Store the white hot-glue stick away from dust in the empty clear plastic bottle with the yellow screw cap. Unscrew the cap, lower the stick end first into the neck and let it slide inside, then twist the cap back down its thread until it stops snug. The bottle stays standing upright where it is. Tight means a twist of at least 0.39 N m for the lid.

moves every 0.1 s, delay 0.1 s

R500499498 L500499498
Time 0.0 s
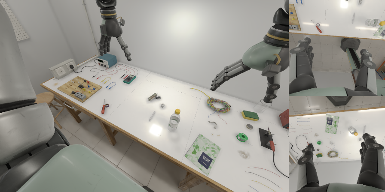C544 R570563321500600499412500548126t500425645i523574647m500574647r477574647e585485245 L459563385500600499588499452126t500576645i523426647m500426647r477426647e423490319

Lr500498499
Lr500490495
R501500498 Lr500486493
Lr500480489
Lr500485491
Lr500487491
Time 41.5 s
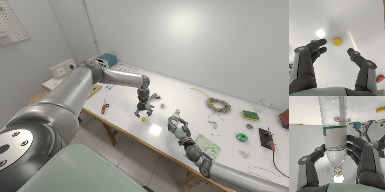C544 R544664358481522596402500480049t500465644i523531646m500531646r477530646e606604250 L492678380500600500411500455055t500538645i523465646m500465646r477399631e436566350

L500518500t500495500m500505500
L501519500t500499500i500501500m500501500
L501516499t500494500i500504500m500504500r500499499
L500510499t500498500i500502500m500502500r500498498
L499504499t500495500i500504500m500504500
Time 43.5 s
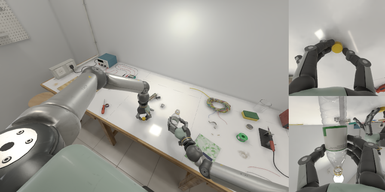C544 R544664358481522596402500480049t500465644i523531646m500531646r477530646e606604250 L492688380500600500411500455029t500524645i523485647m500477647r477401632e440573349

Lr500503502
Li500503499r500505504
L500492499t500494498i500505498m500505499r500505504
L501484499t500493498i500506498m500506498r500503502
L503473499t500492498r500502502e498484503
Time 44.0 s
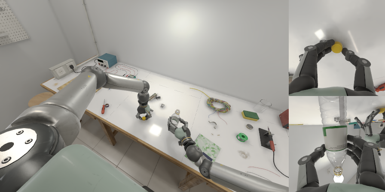C544 R544664358481522596402500480049t500465644i523531646m500531646r477530646e606604250 L492686380500600500411500455026t500522644i523485646m500478646r477408638e439572350

L506465496500498500500i500506498m500507498r500502501e497481503
L515455493500494500500r500502502e501478503
L524450490499491500500e509478503
L530448488499489500500t500491497i500506498e515479503
Re499501500 L531449486500488500500t500490497i500507498m500508498e519474502
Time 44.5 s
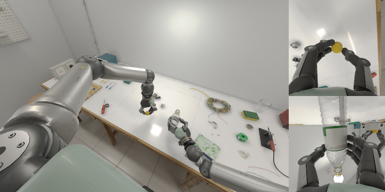C544 R544664358481522596402500480049t500465644i523531646m500531646r477530646e606604250 L500664377500600500415500447025t500521645i523486646m500479646r477412641e438561351

L533450486500488500500t500489496i500508497m500509497r500502501e526463500
L534451486500487500500t500491497i500507498m500508498e530459498
L537453484500486500500r500503502e533463495
L538456483499486500500r500503501e534469493
L541460483499485500500e536474491
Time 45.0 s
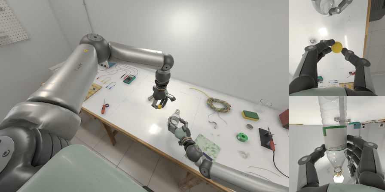C544 R544664358481522596402500480049t500465644i523531646m500531646r477530646e606604250 L518638370500600500431500427025t500521644i523486646m500478646r477414642e450542351

L543464483500484500500e540476488
L542475482500486500500t500491497i500507497r500504502e541481486
L537486484500490500500t500490497i500508497m500509497r500505502e535492488
L529495487500495500500e529500491
L519502491r500503501e520504494
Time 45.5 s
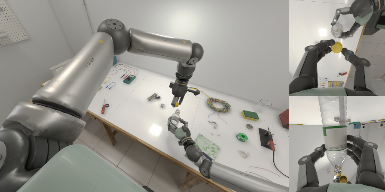C544 R544664358481522596402499480049t500465644i523531646m500531646r477530646e605604250 L540624361499600500450500413025t500521644i523486646m500479646r477420644e469531345

L509503495500500499500e511504497
hold
hold
hold
hold
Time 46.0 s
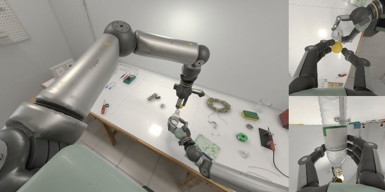C544 R544664358481522596402500480049t500465644i523531646m500531646r477530646e606604250 L544625360500600500451500413025t500521644i523486646m500479646r477422645e475532343

hold
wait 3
L498507500t500485494i500512495m500513496r500499500
L498514499t500481493i500514494m500516495
L498518499t500480492i500515494m500517494r500500501
L498517499r500501500
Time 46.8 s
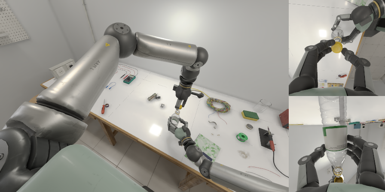C544 R544664358481522596402500480049t500465644i523531646m500531646r477530646e605604250 L543628360500600500451500413024t500521644i523487646m500479646r477421645e474534344

L499513499
L499509499t500486495i500511496m500513496
L499507499
L499507499500502500500
L499504500500513500500
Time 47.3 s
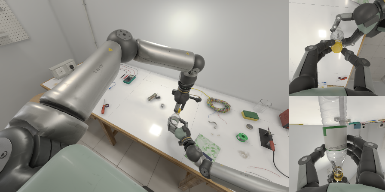C544 R544664358481522596402500480049t500465644i523531646m500531646r477530646e605604250 L543635360500600500451500413024t500521644i523487646m500479646r477422645e475538345

L500501500500526500500e507493496
L501499500500539500500t500484494i500512495m500514495
L502499500500549500500
L502499501500552500500t500483494i500513495m500515495
L502499501500553500500t500481492i500514494m500517494e510488492
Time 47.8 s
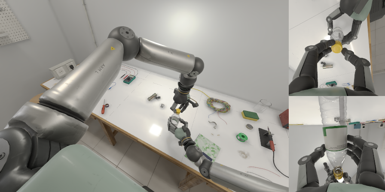C544 R544664358481522596402500480049t500465644i523531646m500531646r477530646e605604250 L544637360500600500412500452024t500521644i523487646m500479646r477422645e477535343

L502499500500552500500t500478491i500516493m500518493e509493494
L502498499501553500500e507497496
L502499498501553500500e505501498
L501499498500554501500t500479491e504504499
L501499498500553501500
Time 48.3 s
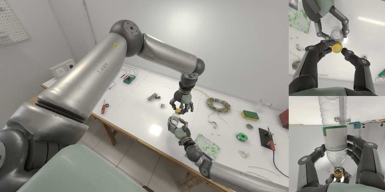C544 R544664358481522596402499480049t500465644i523531646m500531646r477530646e605604250 L545637360500600500412500547023t500521645i523487646m500479646r477422645e479531341

L501499497500552500500e505500498
L500499497501553500500e503503500
L499499497501552500500e503503500
L499499497501553501500e503501499
L499499497500554501500e502501499
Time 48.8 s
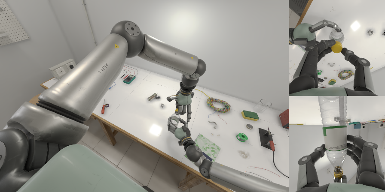C544 R544664358481522596402500480049t500465644i523531646m500531646r477530646e605604250 L546637359500600500491500600023t500521645i523487646m500479646r477422645e480531341

L499499497500554500500
L498499497500553500500e501499499
L497499497501553500500e500502501
L497499498501553500500e500500500
L497499498501553500500e500500500
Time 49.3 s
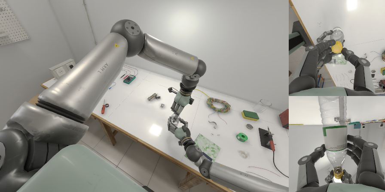C544 R544664358481522596402500480049t500465644i523531646m500531646r477530646e605604250 L545637358500600500579500561023t500521645i523488646m500479646r477422645e480530341

L497499498500551500500e499502501
L497499499500544500500e499504502
L498499500500534500500
L498498499500519500500
hold
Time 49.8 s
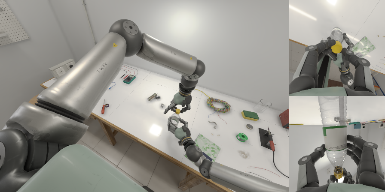C544 R544664358481522596402500481049t500465644i523531646m500531646r477530646e605604250 L544638358499600500598500481023t500521645i523488646m500479646r477422645e479530341

hold
hold
Lt500489496i500507497m500509497
Lt500501500i500501500m500501500
Li500499500m500499500
hold
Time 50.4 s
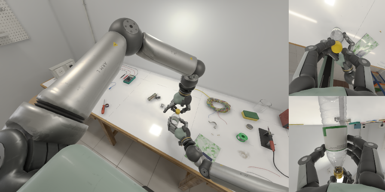C544 R544664358481522596402500481049t500465644i523531646m500531646r477530646e605604250 L544637357499600500597501476026t500523645i523487646m500479646r477422645e479530341

Lt500500499i500499500m500499500
Li500499500m500499500r500498499
Lt500504500i500495500m500495500r500497499
Lt500509500i500485500m500490500r500487493
Lt500511500i500483500m500490500r500483490
Lt500507500i500488500m500494500r500484490
Lt500503500i500495500m500499500r500488491
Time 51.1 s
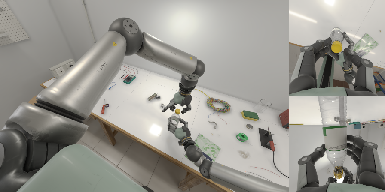C544 R544664358481522596402500480049t500465644i523531646m500531646r477530646e605604250 L544637357500600500597500476042t500530645i523474646m500469646r477412639e479529341

Lr500492494
L499501500m500502500r500495496
L499502500
L499502500r500499499
hold
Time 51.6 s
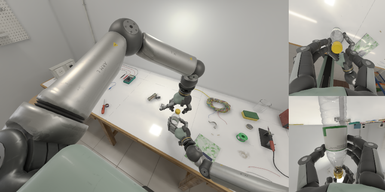C544 R544664358481522596402500480049t500465644i523531646m500531646r477530646e605604250 L544638358500600500597500476046t500533645i523469646m500469646r477398630e479530341

hold
hold
L498499500
L498500501t500493499i500505499m500505499r500502502
Lt500499500i500501500m500501500r500500499
Lt500494499i500504500m500504500r500501501
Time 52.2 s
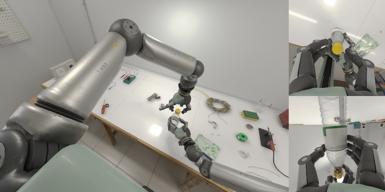C544 R544664358481522596402500480049t500465644i523531646m500531646r477530646e605604250 L544638358500600500597500476041t500530644i523471646m500471646r477398630e479530341

Lt500486496i500511498m500511498r500504503
Lt500498501i500502501m500502501r500499499
Li500503501m500502501
Lt500505502i500502501m500502501
Li500505500m500504500
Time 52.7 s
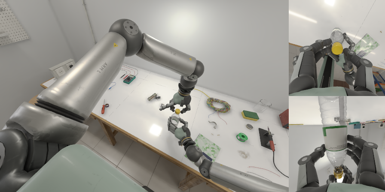C544 R544664358481522596402500480049t500465644i523531646m500531646r477530646e605604250 L544638358500600500597500476033t500527645i523476647m500476647r477398630e479530341

Lt500502500i500505500m500505500
Li500505500m500505500
Li500505500m500505500
Li500505500m500499500
Li500505500m500499500
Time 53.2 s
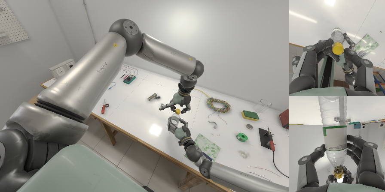C544 R544664358481522596402499480049t500465644i523531646m500531646r477530646e605604250 L544638358499600500597500476030t500529645i523483647m500481647r477398629e479530341

Li500505500
Li500505500
Li500505500
Li500505500
Li500505500
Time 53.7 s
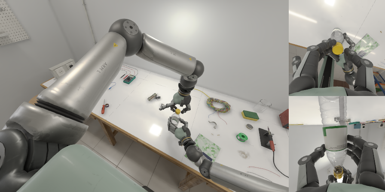C544 R544664358481522596402499480049t500465644i523531646m500531646r477530646e605604250 L544638358500600500597500476031t500529645i523490647m500480647r477398629e479530341

Lt500498500m500502500
Lt500482495i500513494m500514496r500503503
Lt500468486i500523486m500526489r500505504
Lt500465482i500526484m500529486r500506505
Lt500472487i500519489m500524489r500506505
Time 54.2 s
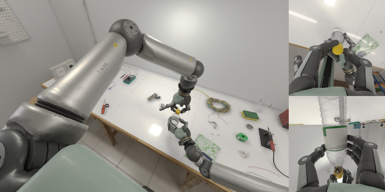C544 R544664358481522596402499480049t500465644i523531646m500531646r477530646e605604250 L544639358499600500597501476024t500524644i523496645m500482646r477401632e479530341

Lt500471486i500519489m500526488r500506505
Lt500468484i500521487m500529486r500507505
Lt500465481i500524485m500532484r500507504
L499498500500501499500m500532483r500507504
Lr500507504
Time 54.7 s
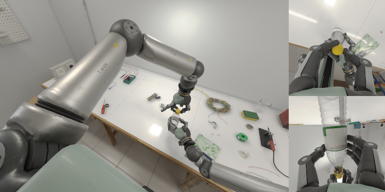C544 R544664358481522596402500481049t500465644i523531646m500531646r477530646e605604250 L544639358499600500597501476023t500523644i523497645m500482646r477411639e479530341

L499498499r500507504
Li500523486r500507504
Lr500507503
hold
L500497499
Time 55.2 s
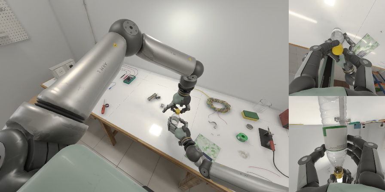C544 R544664358481522596402500481049t500465644i523531646m500531646r477530646e605604250 L544639358500600500597500475023t500523644i523497645m500482646r477421644e479530341

hold
hold
L499497499500507500500e500503501
L498497498500514500500
L498497499501515499500e499502501
L499497499501514499500
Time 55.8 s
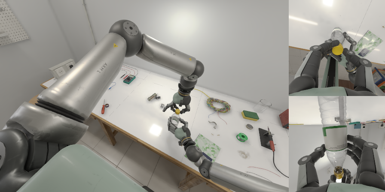C544 R544664358481522596402500481049t500465644i523531646m500531646r477530646e605604250 L543639358499600500593501463023t500523644i523497645m500482646r477422645e479531341

L499497499500512500500i500522487m500533483
L499497499500511500500t500465481i500518489m500534482
L499497499500510499500
Rt500531491m500480493r500484496 L499497499500508499500i500515491e499503502
L499497499500505499500
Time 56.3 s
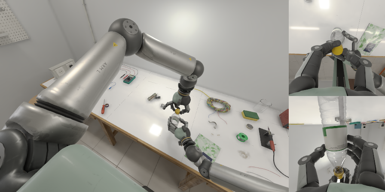C544 R544664358482522596402500482049t500465644i523531646m500531646r477531646e605604250 L543638358499600500584501446023t500523643i523501643m500481646r477422645e479530341

hold
L499497499500502500500
hold
hold
L500497500
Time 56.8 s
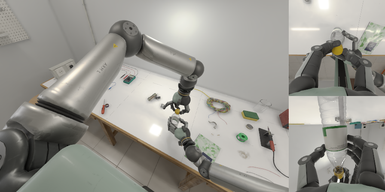C544 R544664358482522596402500482049t500465644i523531646m500531646r477531646e605605250 L543639358499600500583501445023t500523643i523501643m500481646r477422645e479531341

Li500515492m500535481
L500497500
Lt500473487i500511494m500528487
Lt500490497i500504498m500510497
Lt500501500i500500499m500501500
Li500500499m500500499
